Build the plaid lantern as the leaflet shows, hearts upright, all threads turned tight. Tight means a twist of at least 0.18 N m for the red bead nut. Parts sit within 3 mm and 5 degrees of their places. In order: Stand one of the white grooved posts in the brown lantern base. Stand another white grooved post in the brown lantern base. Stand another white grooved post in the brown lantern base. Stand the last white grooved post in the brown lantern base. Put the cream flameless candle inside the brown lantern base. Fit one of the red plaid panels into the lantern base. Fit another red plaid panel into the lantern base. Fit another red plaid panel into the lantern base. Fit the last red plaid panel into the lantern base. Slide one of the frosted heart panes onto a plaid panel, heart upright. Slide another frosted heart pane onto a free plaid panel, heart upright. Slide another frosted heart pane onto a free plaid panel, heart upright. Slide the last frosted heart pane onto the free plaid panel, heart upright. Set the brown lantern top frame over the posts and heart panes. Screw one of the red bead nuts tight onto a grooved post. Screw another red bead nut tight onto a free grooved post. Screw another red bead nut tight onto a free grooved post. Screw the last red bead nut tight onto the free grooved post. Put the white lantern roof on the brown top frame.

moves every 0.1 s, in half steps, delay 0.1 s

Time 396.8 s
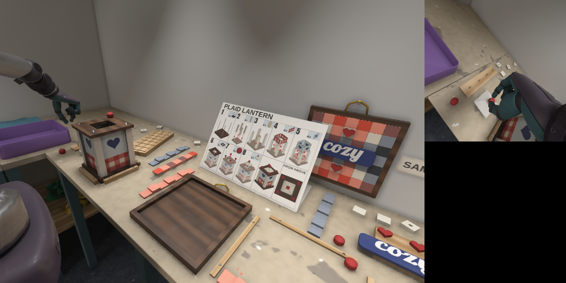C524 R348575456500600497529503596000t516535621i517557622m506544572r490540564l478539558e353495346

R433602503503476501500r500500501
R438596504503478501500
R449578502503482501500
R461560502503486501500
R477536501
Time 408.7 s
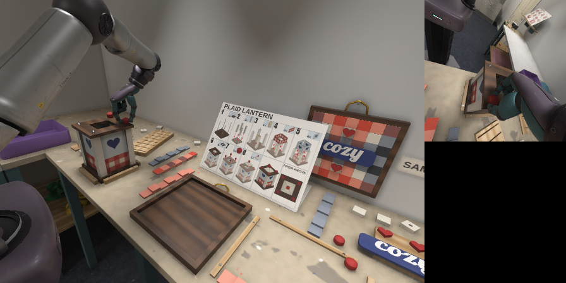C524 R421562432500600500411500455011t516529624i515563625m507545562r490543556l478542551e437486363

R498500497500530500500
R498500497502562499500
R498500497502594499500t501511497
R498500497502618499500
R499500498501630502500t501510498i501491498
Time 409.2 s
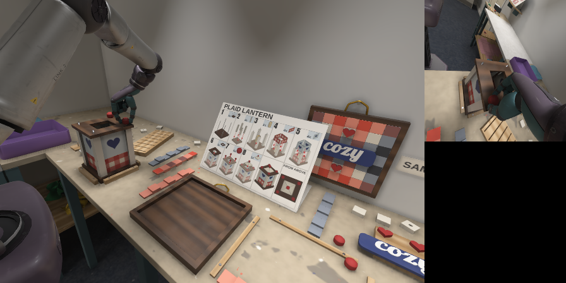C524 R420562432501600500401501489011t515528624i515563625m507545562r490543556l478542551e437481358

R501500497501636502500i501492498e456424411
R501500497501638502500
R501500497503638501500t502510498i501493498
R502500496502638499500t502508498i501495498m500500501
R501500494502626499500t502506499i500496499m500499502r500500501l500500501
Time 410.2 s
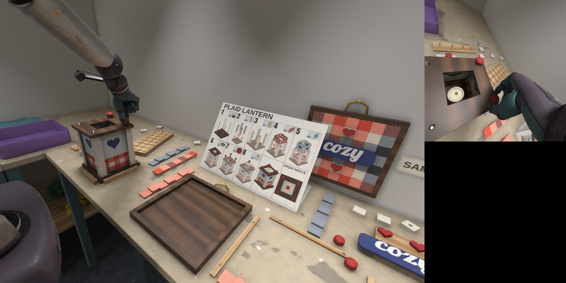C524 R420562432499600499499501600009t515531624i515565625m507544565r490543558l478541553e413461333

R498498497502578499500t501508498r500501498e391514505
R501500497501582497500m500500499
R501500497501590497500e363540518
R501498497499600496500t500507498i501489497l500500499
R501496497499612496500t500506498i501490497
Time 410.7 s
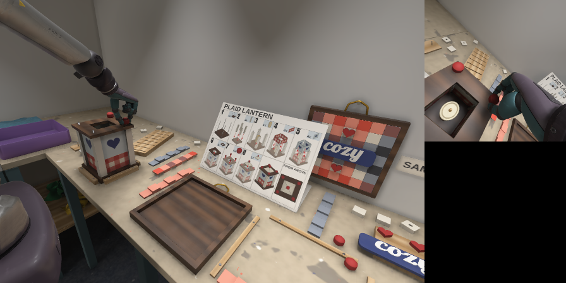C524 R420562432498600500553501585010t516530624i515565626m507545563r490543556l478542551e391464334

R501496497498624497500
R501496497499632498500t501508498i502489497l501500500
R498496497499636498500t501513497i502487496
R498498497499636498500t502518495i503483494
R498498497499636498500
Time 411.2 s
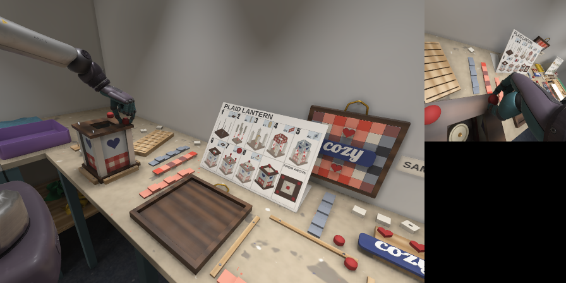C524 R421562432499600501599501513010t515530624i516564625m507545563r490543556l478542551e366481344

R499498498500636500500t501515496i502484495
R499498498500634500500t501514496
R498498497498618501500t501513496i501485495
R499498496498594501500t502511497i502486496
R499498496498560501500t501509498i502488497
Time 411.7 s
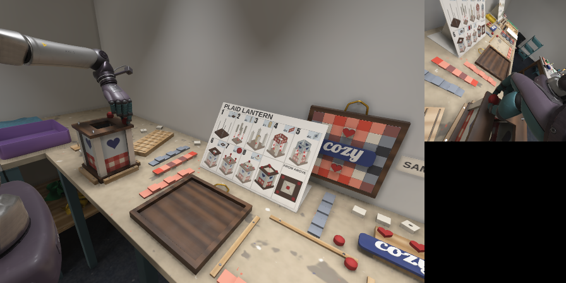C524 R421562432501600501571500430009t515530624i515564625m507545563r490543556l478542551e368499364

Rt501508498i502489497
R498498497499512503500t500507498i501490497
Rt500506499i501492498
Rt500505499i501493498m500500501r499499501l500500501
Rm500500502l500499501
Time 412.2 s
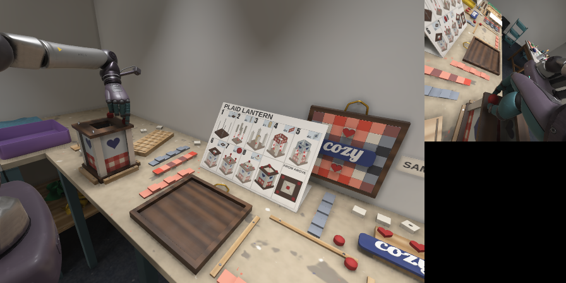C524 R421562432500600500556500417010t516529624i516564625m507545563r490543556l478542551e374503370

Rt500503499i500496499m500500501l500500501
Rt500501500i500499500m500500499r501501499l500500499
Rt500498500i500502500r501501499
Rt500496500i500503500
R501498497t500492500i500506500m500499502r500499502l501500501
Rt499494500i499506500m500499506l501499504
Ri499504500r500498506l501498506
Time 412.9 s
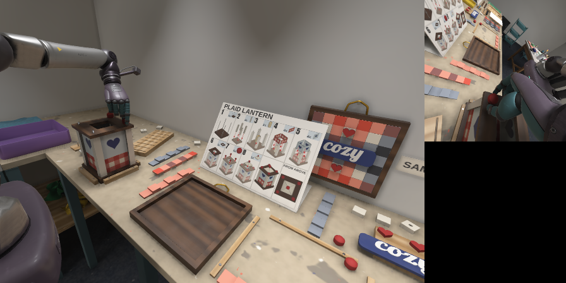C524 R420562432500600500556500417017t516525625i516569626m507545563r491543556l478542551e374503370

Ri500501500m500500506r499499503l500499504
Rm499500506r500497504
Rr500498503l500500502
R501494497r500499503
R501484497m500500501
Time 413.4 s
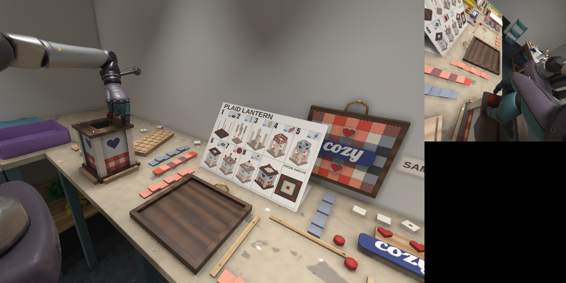C524 R420562432500600500556500417022t515522625i515573626m506544573r490539563l478540557e374503370

R501470497502490499500r500500502l500500501
R499458496503468501500r500501502l500500501
R499458496503434501500m500500501e461456447
R499470496502398503500e448436417
R501482494502370503500l501499501e450420394
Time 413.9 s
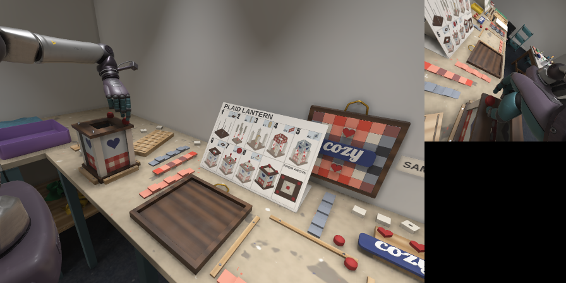C524 R421557432499600501567501426022t515522625i515573626m506543574r490540566l478540559e372499366

R502492496503354505500
R501498497502348506500
R501500497501346504500
R499500498499346506500
R499500498499346506500
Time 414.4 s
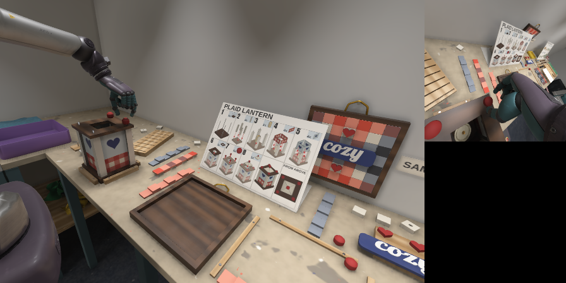C524 R421555432494600499599506513022t515522625i515573626m506543574r490540566l479539560e369479345

R497500499498352504500
R497498499499362503500
R497496499499372503500
R497494499498378501500
R500492500498380501500
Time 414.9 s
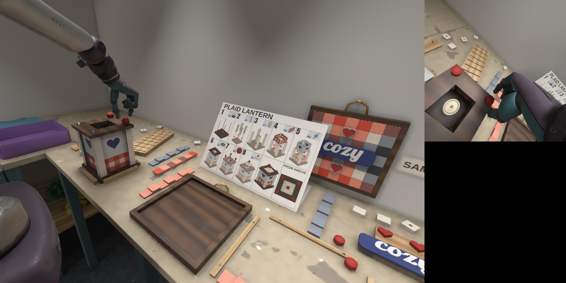C524 R420556432496599489542512590022t515522625i515573626m506543574r490540566l479539560e395463333

R498494501498380501500e593500518
R497494499497372502500
R496496498496362501500
R496496498496354501500
R498496497496350498500e563542571
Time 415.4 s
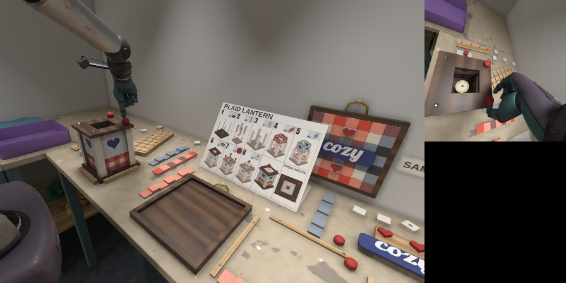C524 R420555432508599486459516590022t515522625i515573626m506543574r490540566l479539560e414463337

R498496497496348498500
R498498494496346498500
R499498491497346495500
R501498490498346494500e517552570
R502498492500346493500e504548562
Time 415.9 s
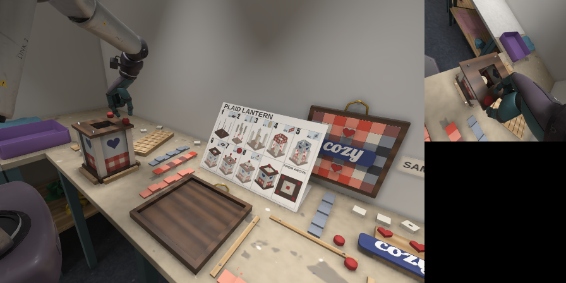C524 R420555432520598499402520508022t515522625i515573626m506543574r490540566l479539560e425471351

R502500492501346494500
R503500491501348494500
R505502492502352496500
R506510494502374496500
R504520495501402497500
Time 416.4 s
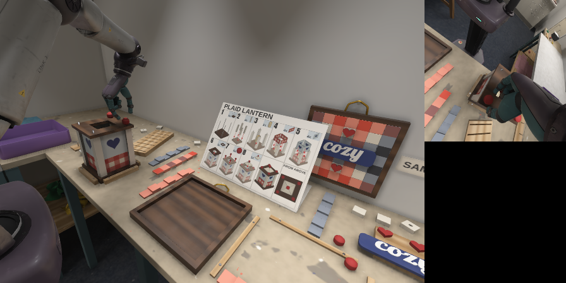C524 R420555432511597523454525415022t515522625i515573626m506543574r490540566l479539560e424478360

R502526496501440497500e489506509
R499528496e491504508
R499522496e493504507
R502514496500496500500
R501508497
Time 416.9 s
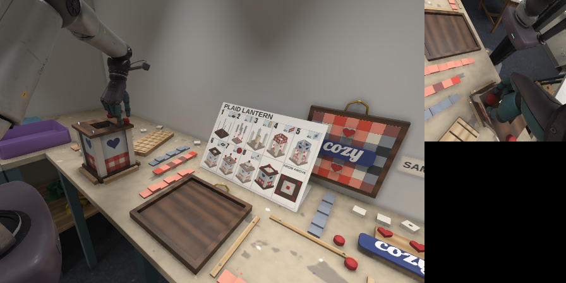C524 R420560432504596526486526404022t515522625i515573626m506543574r490540566l479539560e423479361

hold
hold
hold
hold
Ri499499500
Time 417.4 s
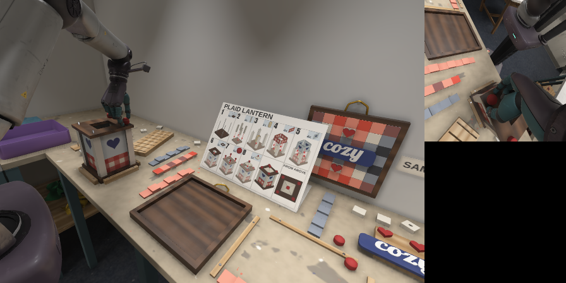C524 R420561432504597526487526404021t515522625i516573626m506543574r490540566l479539560e423479361

Ri499499499
hold
hold
hold
R502498496t500505500i500497501
R504498495500502500500
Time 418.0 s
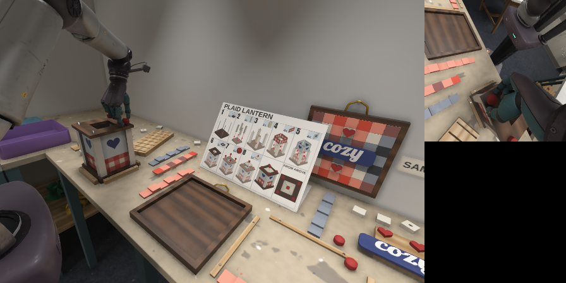C524 R420561432504597526487526404021t515522625i515572625m506543574r490540566l479539560e423479361

Rt500505500i500496500
Rt500505500i500494500
Rt501510497i502488497m500500499r500500499l500500499
R501500497500504500500t502525491i504475491m500500497r500500497l500500498
R499500498500524500500t503529488i505472488l501500497
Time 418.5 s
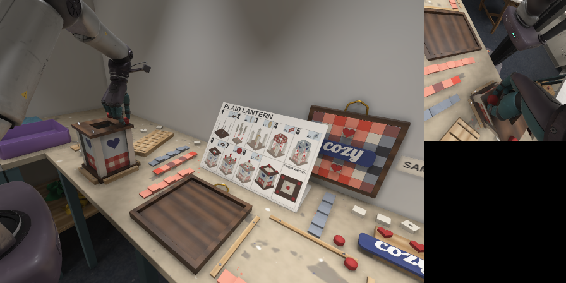C524 R421561431504597526486526404011t515528624i516565625m506543574r490540566l479539559e423479361

R499498498500550500500t503530488i504473488m500500497r500500497
R496498498500588500500t505533485i506469485m500500497r500500497l501501497
R494500499502618499500t504532486i505470486m500500497r500500497
R496500501502640499500t506529488i503472487m500500497r500500497l500500498
R494500502501650502500t507528489i503473488m500500497r500500497l500500498e499474472
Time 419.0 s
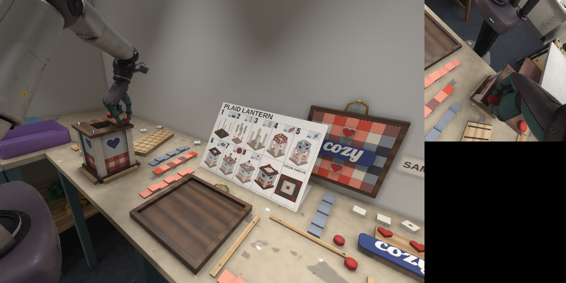C524 R421561432516596521443526422009t512530623i517563625m506544569r490540561l479540555e424479361

R496500505501652502500t507526490i503476490m500500497l500500498
R499500506501654502500t505523492i504479492m500500497r500501497l500501498
R501498504503654501500t503521493i503481493m500500497
R502498503503654501500t503520494i503482494m500501498l500501499
R504498502503654501500t503519494i503483494r499501499l500501499
